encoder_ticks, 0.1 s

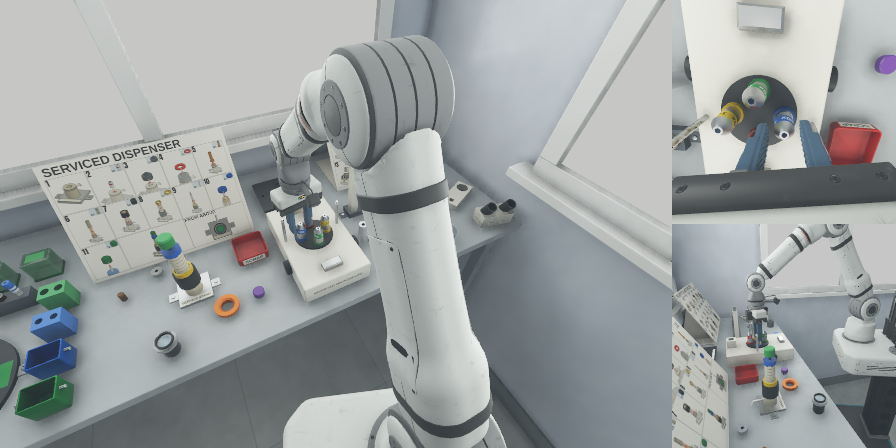R joints -19 27 104 0 50 169, 549 170 966, -1 0 -100, -50 87 0, 34. Torso joints 493. Base. Camera 4 141 1525, 69 -8 -72, -11 -99 0
1830,2353,3231,2047,2614,3976,34,493,0,0,2048

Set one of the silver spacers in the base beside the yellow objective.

1854,2317,3205,2047,2676,3934,34,493,0,0,2048
